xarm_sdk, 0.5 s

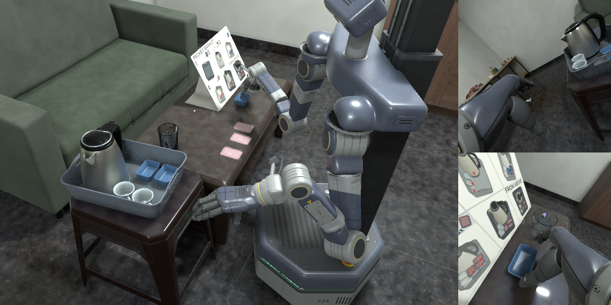R 278 -670 471, 33 -15 -93, -42 -91 0, 91, tips 15 -6 125, 24 100 126, 6 99 125, -10 40 66, -22 40 59. L 420 349 700, 41 0 -91, -91 0 -41, 96, tips 15 12 123, 21 -106 124, 4 -106 125, -13 -107 122, -28 -104 102. Base. Camera 425 1017 1477, -3 -77 -64, -100 2 3
right.set_servo_cartesian([278.3, -670.2, 470.9, -180.0, -21.2, -24.7])
right.set_gripper_position(805)
right.move_thumb(15.0, -6.4, 124.5)
right.move_index(24.0, 99.7, 125.6)
right.move_middle(6.5, 99.3, 125.1)
right.move_ring(-9.8, 40.1, 66.2)
right.move_little(-21.6, 39.6, 59.1)
left.set_servo_cartesian([420.1, 348.8, 700.0, -156.1, 0.0, -90.1])
left.set_gripper_position(850)
left.move_thumb(15.0, 12.0, 123.1)
left.move_index(21.1, -105.7, 124.2)
left.move_middle(4.0, -106.2, 125.3)
left.move_ring(-12.5, -106.9, 121.5)
left.move_little(-28.1, -104.4, 102.2)
base.move(0.0, 0.0, 0.0)

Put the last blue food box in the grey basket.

right.set_servo_cartesian([292.2, -677.0, 430.7, -180.0, -21.2, -24.6])
right.set_gripper_position(819)
right.move_thumb(15.1, -7.6, 124.5)
right.move_index(23.9, 100.8, 125.7)
right.move_middle(6.5, 100.4, 125.0)
right.move_ring(-9.9, 40.1, 66.0)
right.move_little(-21.4, 39.6, 58.9)
left.set_servo_cartesian([420.2, 348.8, 699.9, -156.1, 0.0, -90.1])
base.move(0.1, 0.2, 0.0)
